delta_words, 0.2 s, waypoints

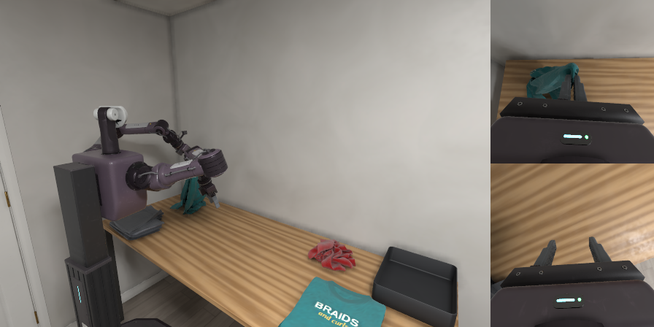R -162 516 1231, 30 94 18, 51 0 -86, 65. L -349 357 1621, 50 71 49, 70 0 -71, 5. Base. Camera 779, 0 24 97, 100 0 0

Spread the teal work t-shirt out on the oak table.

R right 0 L right 10 up 39 near 10 tipaway 2 tipright 2 open 2 B500500500
